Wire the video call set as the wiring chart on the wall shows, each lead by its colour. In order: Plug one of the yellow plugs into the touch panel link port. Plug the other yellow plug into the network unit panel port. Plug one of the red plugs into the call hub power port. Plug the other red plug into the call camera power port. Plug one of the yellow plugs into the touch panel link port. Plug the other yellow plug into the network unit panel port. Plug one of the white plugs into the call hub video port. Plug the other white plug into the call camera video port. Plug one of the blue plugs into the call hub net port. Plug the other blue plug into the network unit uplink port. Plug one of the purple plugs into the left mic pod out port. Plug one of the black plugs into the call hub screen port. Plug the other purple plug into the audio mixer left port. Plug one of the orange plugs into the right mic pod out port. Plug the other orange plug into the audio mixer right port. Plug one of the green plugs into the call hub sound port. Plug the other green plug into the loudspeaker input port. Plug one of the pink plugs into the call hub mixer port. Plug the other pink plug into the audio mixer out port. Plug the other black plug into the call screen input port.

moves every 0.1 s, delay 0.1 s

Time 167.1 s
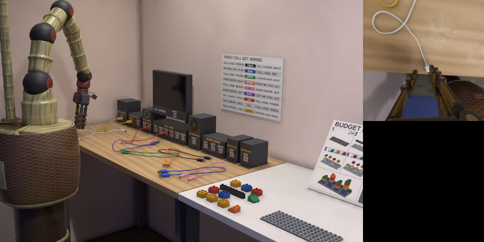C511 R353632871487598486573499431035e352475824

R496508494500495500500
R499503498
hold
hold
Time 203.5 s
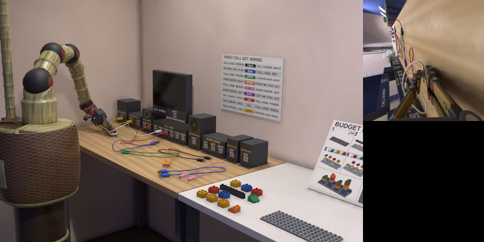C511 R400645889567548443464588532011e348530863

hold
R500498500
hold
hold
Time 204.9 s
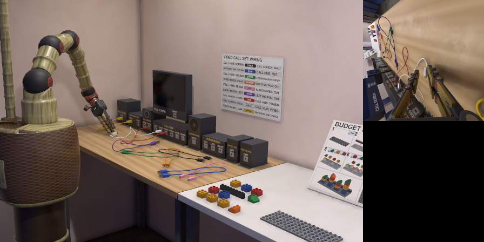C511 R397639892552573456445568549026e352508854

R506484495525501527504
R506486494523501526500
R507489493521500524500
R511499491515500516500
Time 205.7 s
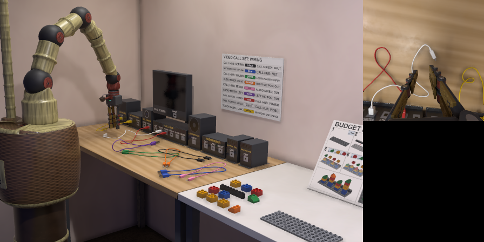C511 R403635887501600502425499566033e373483827

R500497498
hold
hold
R498494497500492500500
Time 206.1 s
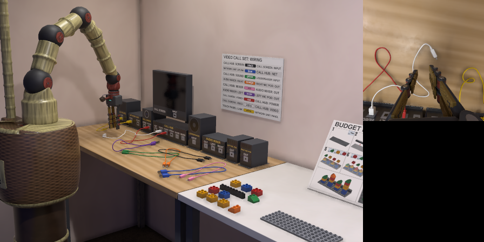C511 R403635886501600502425500566033e373483827

R497488496500482500497
R496483494500475500497
R495482492500470500500
R494484492500468500500
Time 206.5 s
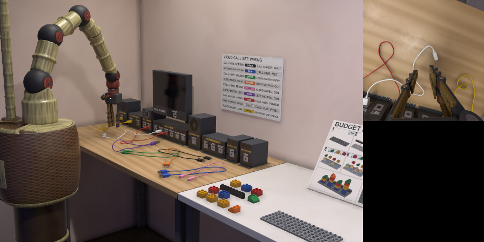C511 R402631885500600502412499547033e372480825

R495488492500467499495
R495495492500467499500
R495500493500467500500
R494503492499466500500
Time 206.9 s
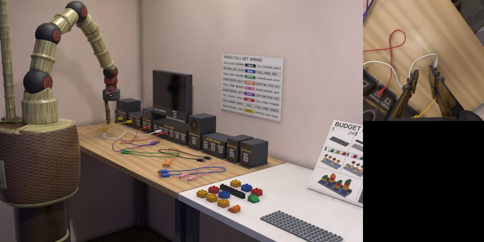C511 R400626882500600502400500499028e370476821

R494504492499466500500
R494505492500467500500
R495505492501467500496
R495505492500467499500
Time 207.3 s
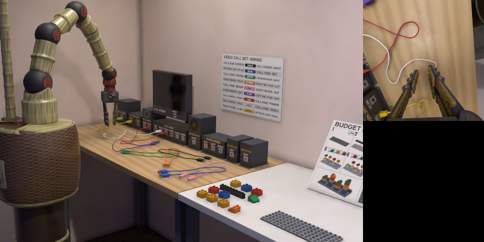C511 R397629879499600501413499450028e369477821

R494505492500467499495
R494505493500466500500
R495505492500466500500
R495505492500467500495
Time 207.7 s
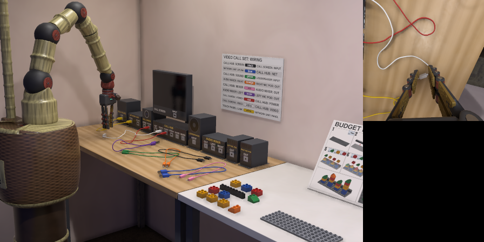C511 R395632877498600501449500414026e369477821

R494505492500467500497
R495505493500469500500
R496504493500473500500
R497502495501479500500
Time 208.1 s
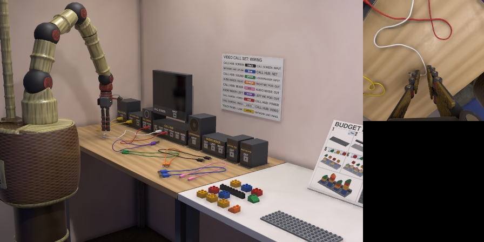C511 R393635874498600500496500400020e369478821

R497501496501486500500
R498501497500493500500
R499501498
hold
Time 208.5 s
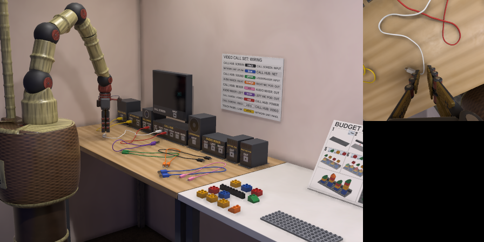C511 R392636872498600500519500402020e368479821

hold
hold
R500510497500500499497
R500520497
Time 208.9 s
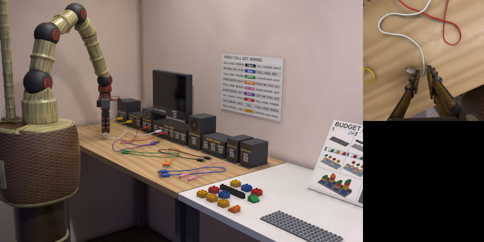C511 R392637872498600500519500402020e369479822

R500522498
R501515500
R500507498
Re506501511
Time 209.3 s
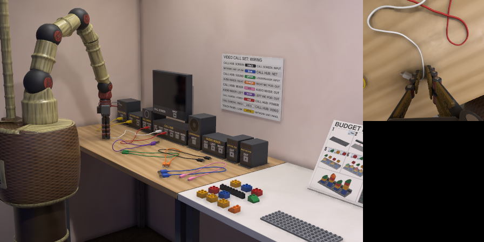C511 R392646872499600499519500402017e371485826

R499498498
R500499500500500500483
hold
R500498499
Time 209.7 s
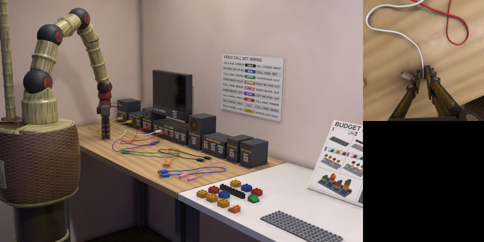C511 R392646872499600499519500402011e371484827

hold
R500495498
R500483499
R500468501
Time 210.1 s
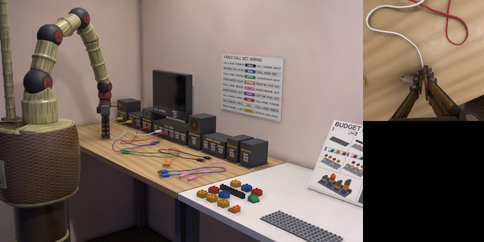C511 R392645872499600499519500402002e371484827

R503460507500502500500
R507462516500504500500
R514474532500506500500
R519486544500509501500
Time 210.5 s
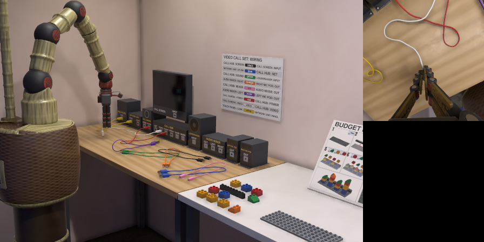C511 R394629877499600500515500401002e368476821

R521493548500510501500
R521495547500509500500
R520497543501509499500
R520501540502508499500
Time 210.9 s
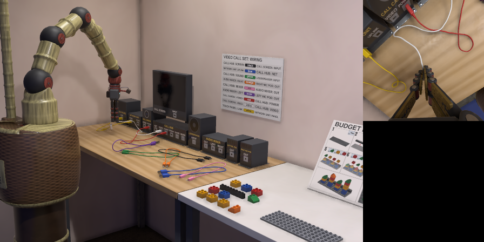C511 R403627899498600498501498400002e372483830

R521505536502507499500
R521509531501506500500
R518509525501505500500
R514507518501504499500
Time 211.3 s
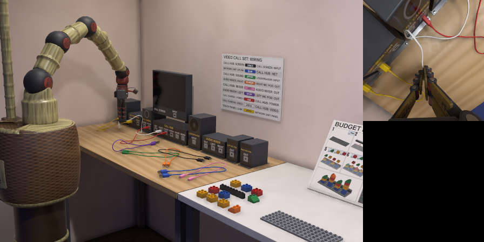C511 R411631915498600499491499400002e377494839

R507503508501502499500
hold
hold
hold
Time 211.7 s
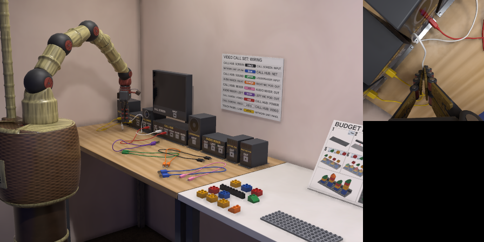C511 R414632919499600500488500401002e379499843

hold
hold
hold
hold
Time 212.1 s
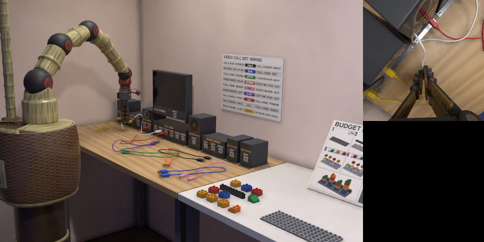C511 R414633919499600500488500401002e379499843

R489492491501498502500
R477487483501497504500
R467483476501495506500
R463483472500494508500
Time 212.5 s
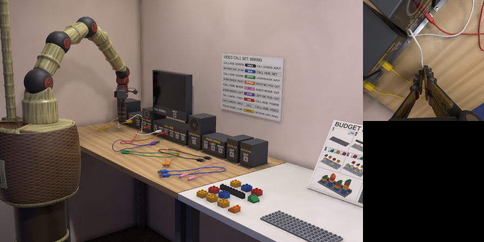C511 R408629914495600501491501400002e377495840

R461487471500493511500
R461493470499493513500
R461499469499492516500
R462502468499492517500
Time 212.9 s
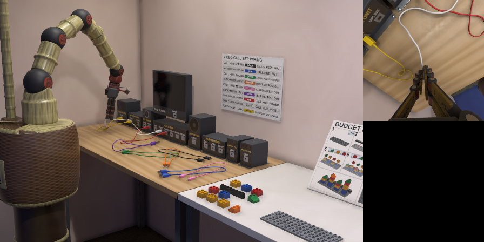C511 R391625901480598500501500400002e373485832

R464504469499492517500
R469506472499492516500
R484514481499495511500
R500521491499497506500
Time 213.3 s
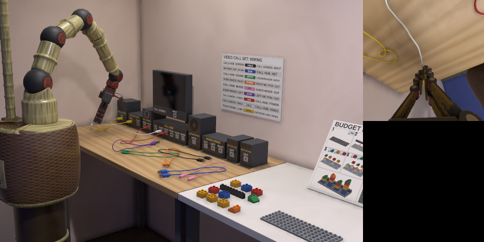C511 R377628889459591495513500401002e374485830

R510522498500499501500
R516519501501500496500
R518513500502500491500
R518510500502500488500
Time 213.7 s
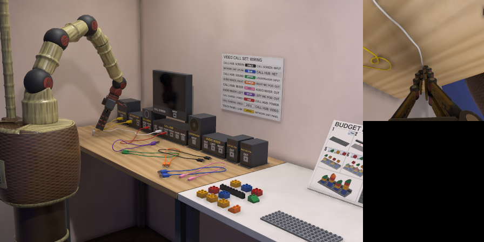C511 R382638889459591494514500401002e379492834

R516507501502500488500
R513506501501500491500
R508503500500500495500
hold
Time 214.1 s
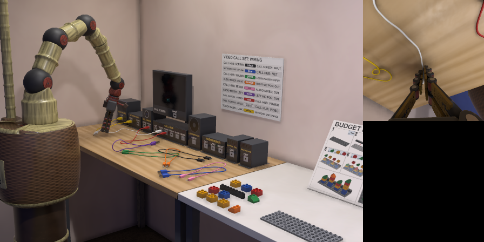C511 R388641890473596496514500401002e377492834

Re502499505
hold
hold
hold
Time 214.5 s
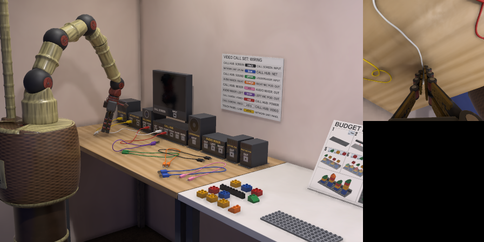C511 R389642890473596496514500401002e377492835

R504501499501500491500
R508504499502500482500
R506504500503500478500
R505502500503500477500
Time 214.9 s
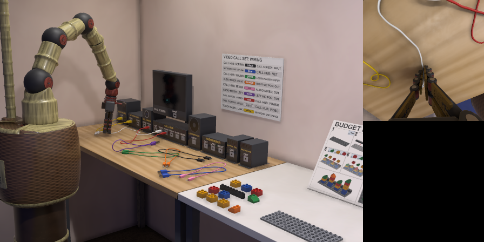C511 R391643889489599498514499401002e374490834

R504501500503500478500
R502500500503500478500
R499499500503500479500
R498498500503500479500
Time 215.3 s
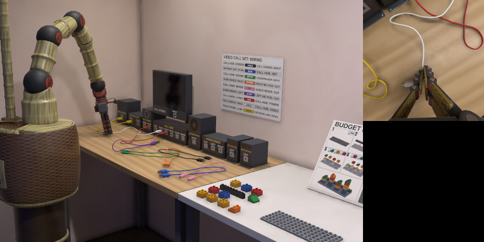C511 R393645890522598502514499401002e363488835

R498497499503500476500
R498498499504500471500
R499498499505500468500
R499498500505500468500
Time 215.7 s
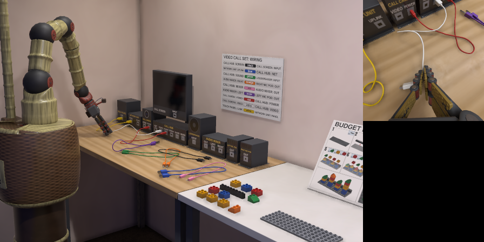C511 R392645889556582507514499401002e349494833

R499498501505500471500
R500499500504500478500
R500499499503500486500
R500498498502499493500
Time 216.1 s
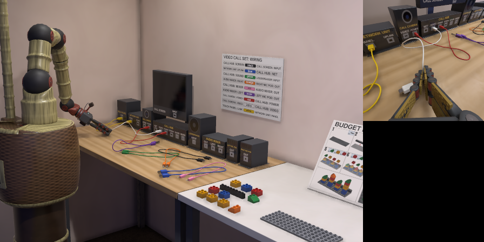C511 R392645890582556511514500401002e337509838

Re497512493
Re499509493
hold
hold
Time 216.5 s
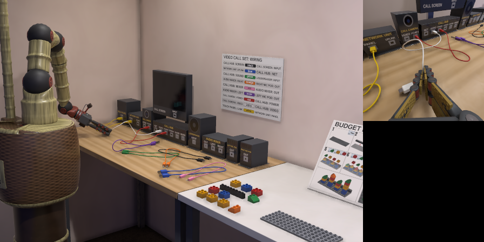C511 R392644890584553513515500401002e336513837

hold
R500498499
hold
R500497499500500502500
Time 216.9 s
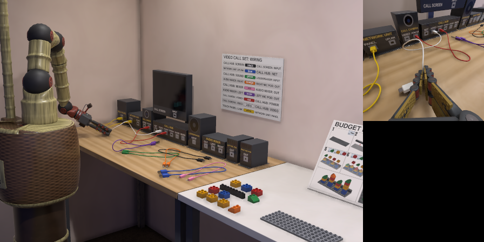C511 R392644890584553513515500401002e336513837

R502493499498501510500
R503488499497501519500
R505483499497501527500
R505479498496502531500
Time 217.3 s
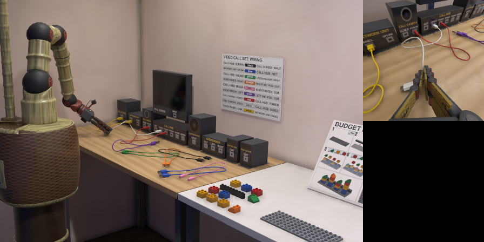C511 R393642890572568510514499401002e340505834

R504472500498507530500
R503468503499513527500
R501464503500520524500
R500460502501525522500
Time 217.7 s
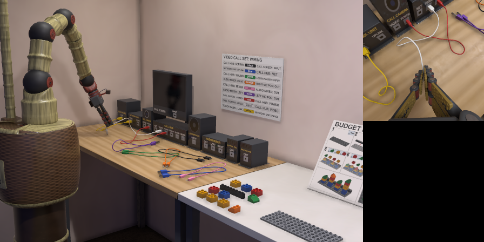C511 R394630890539592500500500400002e352485828

R499457500504527520500
R498458499506528520500
R499462500507529518500
R500469503507530515500
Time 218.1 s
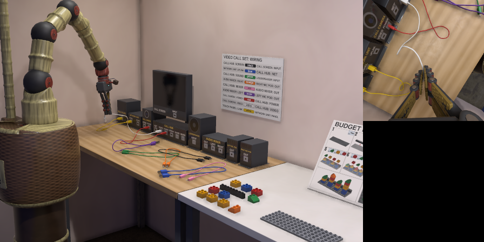C511 R393613891509600497459501409002e359475821

R500477506507532511500
R500483508506533508500
R500488508506533506500
R500490508506533504500
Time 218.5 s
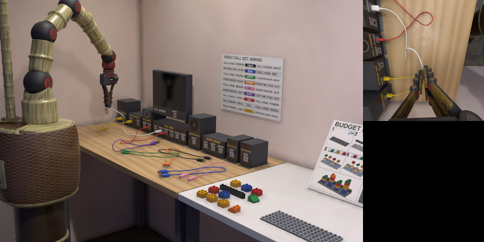C511 R393605894495600506421500438002e363471815

R500490508506534503500
R500490509507534502500
R500491509507533501500
R499491509507533500500
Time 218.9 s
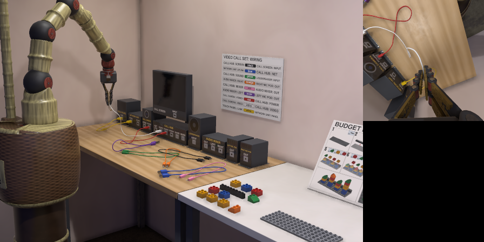C511 R393602899497598517401500485002e362468812

R499491510507533500500
R499491511507533499500
R504495513508530497500
R509499516510527495500
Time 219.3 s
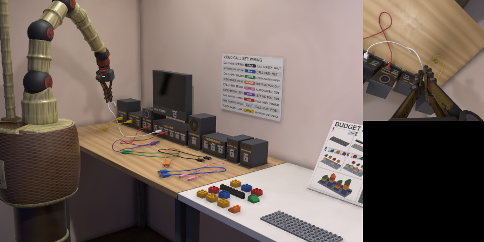C511 R393599904510596526406500534002e358466810

R516504520512524494500
R523508525513519492500
R527513527514515489500
R528514528514513488500
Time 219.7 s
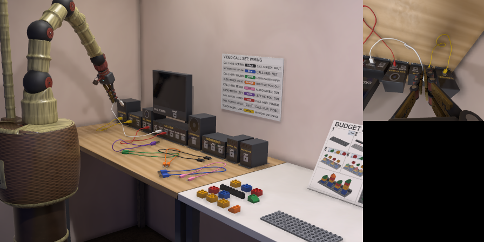C511 R401602914529589536422500563002e356470814

R527514527513512488500
R526512525512511488500
R523511521510509488500
R517508515508507490500
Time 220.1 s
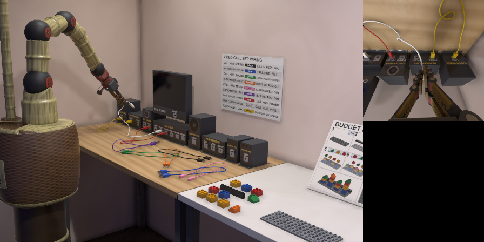C511 R413609927549576543434500575002e355488818

R511504509505505494500
R505500502503502497500
R502498499
hold
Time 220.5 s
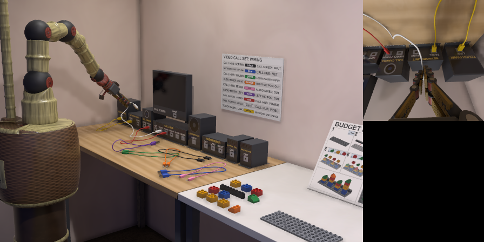C511 R417611931557569545439500579002e355499819

hold
hold
hold
hold
